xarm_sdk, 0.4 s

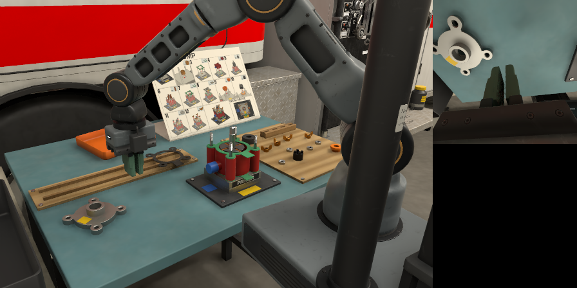R 409 339 94, 0 0 -100, 14 -99 -1, 7. Base. Camera -316 539 466, 80 -46 -39, -49 -87 1
arm.set_servo_cartesian([409.2, 339.4, 94.4, -179.7, 0.1, 7.8])
arm.set_gripper_position(66)
base.move(0.0, 0.0, 0.0)

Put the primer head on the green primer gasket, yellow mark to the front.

arm.set_servo_cartesian([410.2, 362.6, 82.1, -179.7, 0.1, 3.4])
arm.set_gripper_position(362)
